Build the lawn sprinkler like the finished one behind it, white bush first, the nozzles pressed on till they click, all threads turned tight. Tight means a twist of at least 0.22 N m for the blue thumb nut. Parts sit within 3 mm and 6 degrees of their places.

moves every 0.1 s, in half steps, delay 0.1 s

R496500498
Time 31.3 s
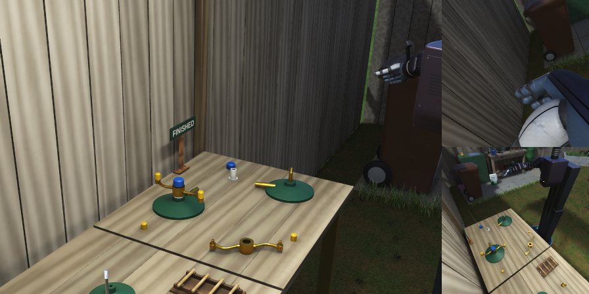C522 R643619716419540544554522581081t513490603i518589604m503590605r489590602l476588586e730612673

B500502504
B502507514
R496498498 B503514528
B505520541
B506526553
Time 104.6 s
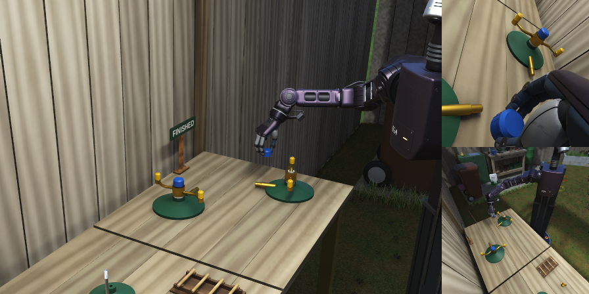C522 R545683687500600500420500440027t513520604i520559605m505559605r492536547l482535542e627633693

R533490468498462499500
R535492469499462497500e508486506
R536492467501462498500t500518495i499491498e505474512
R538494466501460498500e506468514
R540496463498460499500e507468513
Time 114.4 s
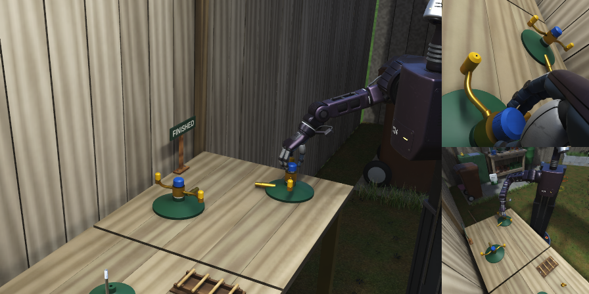C522 R565689670501600501412501452036t512516604i520564605m505564605r492533555l482533550e647626693

R497498496499400502500e447534497
R498498495497384501500
R499498497498402499500t501503500i500499500m500499500e415476516
R497496501500444500500t501509498i500496499m500496499r500500499l500500499
R501498498500506500500t501504499i500499500m500499500r500500501l500500501
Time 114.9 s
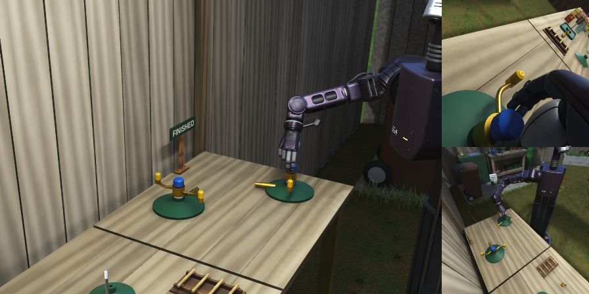C522 R564688670500600500478500403035t512516605i520563605m505563605r492533555l482533550e631626696

R503500495500568500500t501509498i500496499m500496499r500500499l500500499
R505500496500606500500t501513497i499494499m500494498r500500498l500500498
R504498497502614501500t501515497i499493499m500493498l501500498e591532474
R502498496502614501500t503515496i499493499r500500497l501500498
R500498496502614501500t504515496i499491499m499491498l501501498
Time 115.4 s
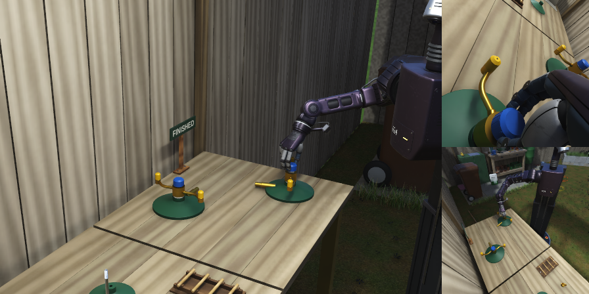C522 R565689670501600500422501438027t511521604i520561605m506561605r492533553l482533548e643629693

R498498495500614500500r500500498l500500498
R498498495501620503500i499490498r500500498l500500498e531620403
R498498495501618503500t503512497i499493498m500494498l500500499e504618403
R497496494501584503500t501504499i500498499m500499499r499500500e488570442
R497496496502532501500t500499500i500501500m500502500r500500501l500500501
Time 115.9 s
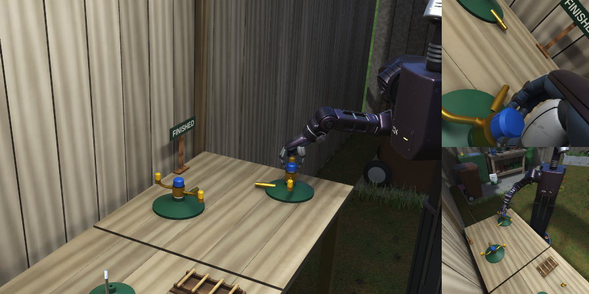C522 R565689670500600500405500531027t511521604i520561605m505560605r492533550l482533545e654651675

R498498499501462498500t500497500i500503500m500503500e504446548
R500498500501410498500
R500498500500390500500
R500498500497390501500t500499500i500500501r500500501e456362590
R496500498498398499500t501498500i500499500l500500501e441398564
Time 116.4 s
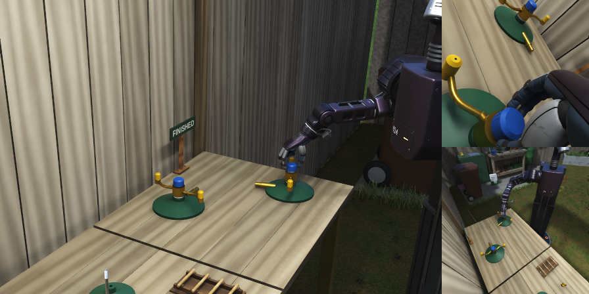C522 R565689670501600501402501479033t511518604i520564605m505564605r492533551l482533546e652636687

R496500500500406500500i500499500r500500501e448470525
R496498498499406502500m501499500r500500501e453518502
R500498496497394501500r500500501l500500501
R500498496498386499500t501503500i500496500m500496500r499500503l500500503
R496496498500416500500i500498500m500499500e422472515
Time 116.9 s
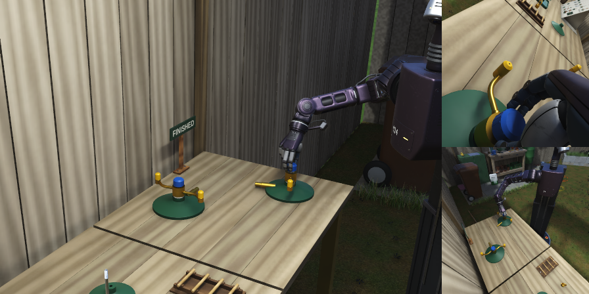C522 R565689670501600500455501411034t512516604i520563605m505563605r492533553l482533548e638626695

Rt501510499i499496499m500496499r500501500l501500500
R502500496500532500500t502515497i499493499m500494498r500500498l501500498
R505500496500588500500t501515496m500493498e581530484
R506500497500618500500t502516496i499491499m500493499r500500498l500500498e607550469
R505498496502626501500m500493498r500500498l500500498e603568451
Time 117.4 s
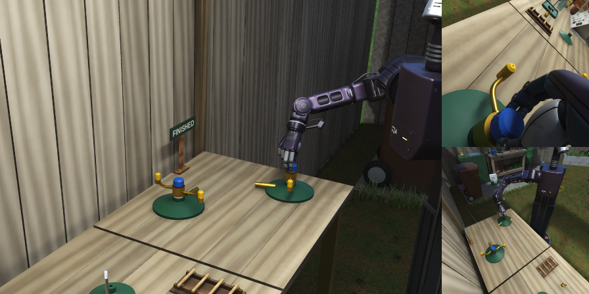C522 R564689670501600500445501417027t511521604i520560605m505560604r492533553l483533548e635625696

R503500495502626501500t505515496i499491498m500492498r500500498e587582435
R501500494501628503500t505514497r500500498l500501498
R498500495501628503500t505512497i499493498m500493498r500500498
R498498495501624503500t504509498i499495499m500495499l500500499e502604411
R498498495499588502500t501503500i500498500m500498500r500500501l500499500e487562448
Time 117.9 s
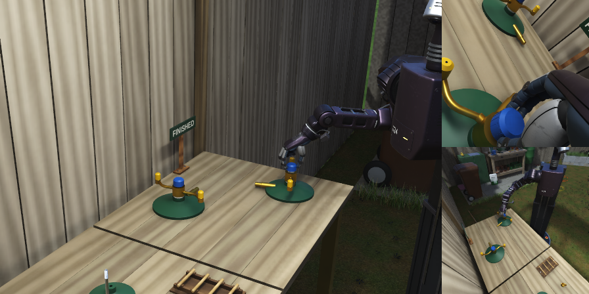C522 R565689670501600500401501511027t511521604i520560605m505560605r492533550l482534545e654647679

R497498496t499499500i500501500m500501500l500499501e491514491
R499498497500470500500t500497500i500503500m500503500e507454542
R501500498500414500500
R500500500500388500500
R500498500500388500500
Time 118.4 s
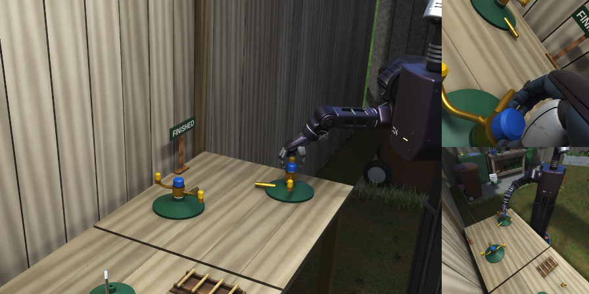C522 R565689669501600500400501500033t510518604i520564605m505564605r492533551l482533546e654645681

R497498501499394502500e442396566
R496498500499400502500e448472525
R496498498499400502500e449520502
R498498495498390499500i500499500
R497498496498386499500t502501501i500495500m500496500r500500505l500500504
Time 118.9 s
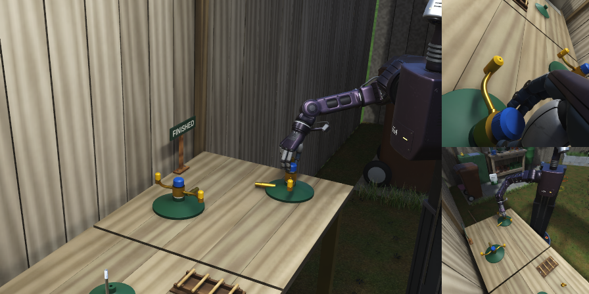C522 R565689670500600501439501421034t510518604i520564605m505564605r492533551l482533546e642628694

R496496500499420502500t503504500i500498500m500498500r500501504e428472516
R498496499499472502500t502501500i500497500m500497500r500501504
R504500497500540500500t501505499m500498499r500500501
R505500496501592498500t500510498i499494499m500495499r500500498l501501498
R505500498502614501500t501516496i499493498m500494498e596536472
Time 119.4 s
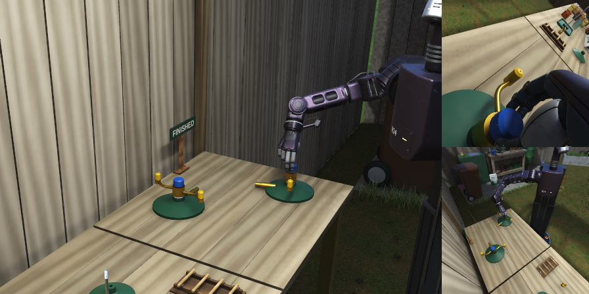C522 R564689670500600500461500408029t512519604i520562605m505561605r492534555l482533550e631625696

R502498496502614501500t503516496i499492498m500493498
R500498496502612501500t504514496r500500498l500500498
R500498496499614502500t504513497r500500498e561572444
R498498495501616503500t504512497r500500498l500500498
R498498495502622501500r500500498l500500498
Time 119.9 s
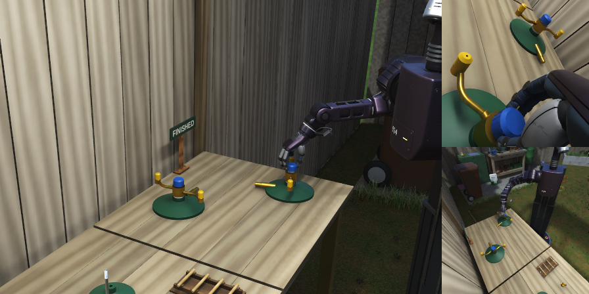C522 R565689670501600500402501482027t512522604i520561605m505561605r492534552l482533546e651636687

R497496496502604501500t501506499i500496500m500496499r500500499l500500499e493594419
R497496496501560503500t499500500i500499500m500500501r500500501l500500501e488542464
R496498498502522501500t500498500i500502500m500502500
R498498499t501498500i500503500m500503500
Rt501499500
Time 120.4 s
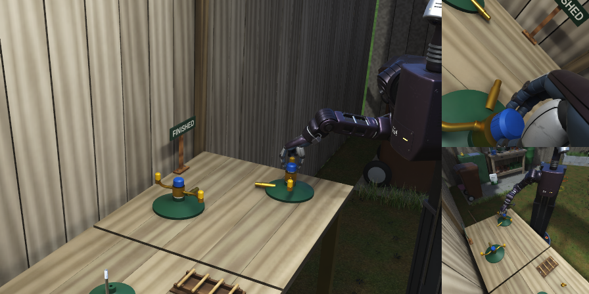C522 R565689670500600500408500540031t511519604i520562605m506562605r492534551l482533546e652654673

R499498497500500500500i499500500m500501500
Ri500499500
R499500497500492500500m500499500
R499502497501450498500
R499502497501406498500
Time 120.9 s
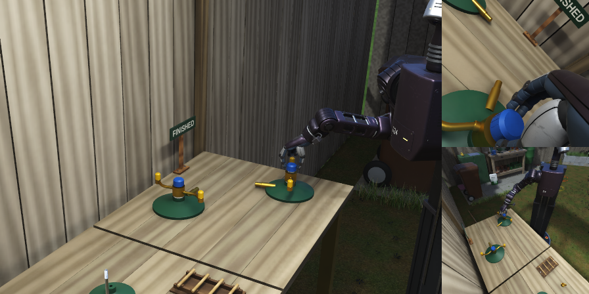C522 R565689669500600500406500535032t511518604i520563605m506563605r492534552l482533546e652654674

R500500500498386499500t500498500r500500501l500500501
R500498500497388501500
R497498501499396502500r500500501e437398562
R496498500500402500500e449472523
R496498498500404500500i499500500e454530498
